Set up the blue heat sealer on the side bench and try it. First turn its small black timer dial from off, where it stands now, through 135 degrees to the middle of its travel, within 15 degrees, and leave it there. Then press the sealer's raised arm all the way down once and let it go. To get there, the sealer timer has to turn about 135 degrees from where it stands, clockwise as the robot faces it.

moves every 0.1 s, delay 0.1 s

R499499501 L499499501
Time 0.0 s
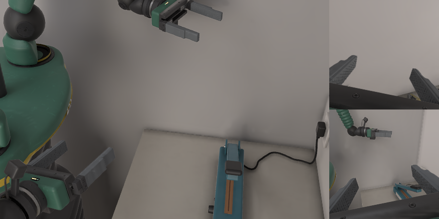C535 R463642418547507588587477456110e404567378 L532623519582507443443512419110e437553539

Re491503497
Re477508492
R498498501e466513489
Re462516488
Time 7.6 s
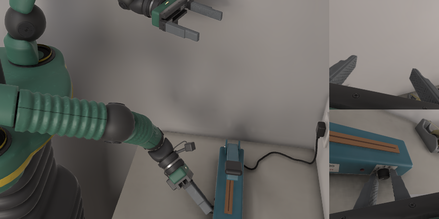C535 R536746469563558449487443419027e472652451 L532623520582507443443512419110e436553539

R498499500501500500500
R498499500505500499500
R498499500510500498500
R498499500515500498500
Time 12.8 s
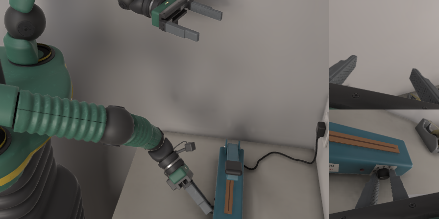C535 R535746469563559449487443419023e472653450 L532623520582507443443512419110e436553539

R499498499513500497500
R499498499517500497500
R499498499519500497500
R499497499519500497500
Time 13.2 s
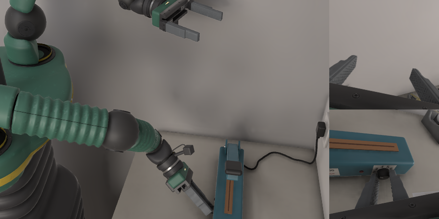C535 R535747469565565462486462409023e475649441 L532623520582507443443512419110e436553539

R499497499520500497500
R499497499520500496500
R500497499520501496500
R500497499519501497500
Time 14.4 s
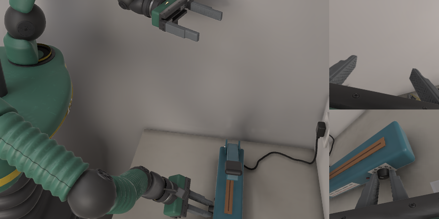C535 R535746470575563523487547413023e466654398 L532623520582507443443512419110e436553539

R500497497509501498500
hold
hold
R500498497500501499500
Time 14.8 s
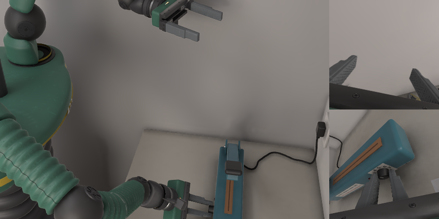C535 R535746470575559530487557419023e460659392 L532623520582507443443512419110e436553539

hold
hold
R500498497500501500511
hold
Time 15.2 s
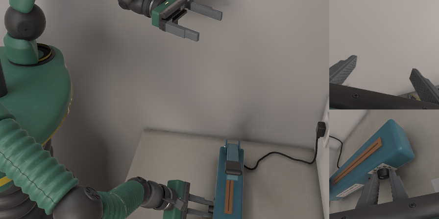C535 R535746470576558530488558419023e460659392 L532623520582507443443512419110e436553539

hold
hold
R498497500499500499500
R492490498496500500500
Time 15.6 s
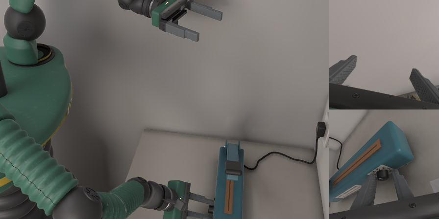C535 R535746470576558529487558419034e460659392 L532623520582507443443512419110e436553539

R484480496493500500500
R480466496489500501500
R480455496487501501466e519459502
R485449499486501501500
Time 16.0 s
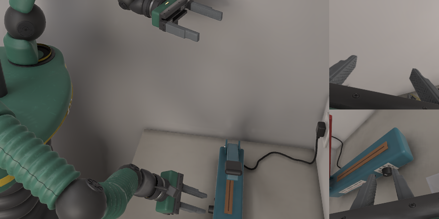C535 R529736468576562522487548413034e463652390 L532623520582507443443512419110e437553539

R491447502486500501500
R499446504486500502500
R506446505486501502500
R514447506485501501500
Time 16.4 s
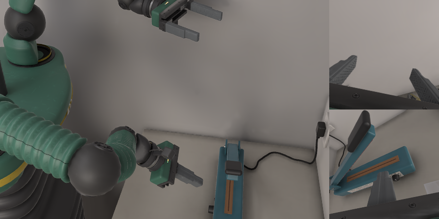C535 R527718468575565511486532406000e470633393 L532623520582507444443512419110e436553539

R520449506485500501500
R528454506484500501500
R533461504484501501500
R536477502489501501500
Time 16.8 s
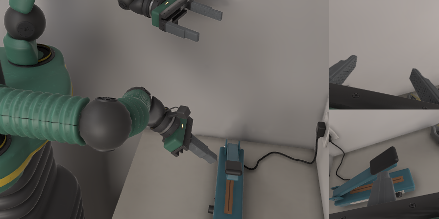C535 R537696471574567494485508401000e475616404 L532623520582507444443512419110e436553539

R535494498494501501500
R525510494498500500500
R514519491
R504524490
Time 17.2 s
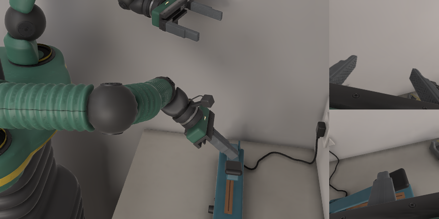C535 R550695470573568488484500401000e477613412 L532623520582507444443512419110e436553539

R499525488
R497528487
R496533486
R496536487
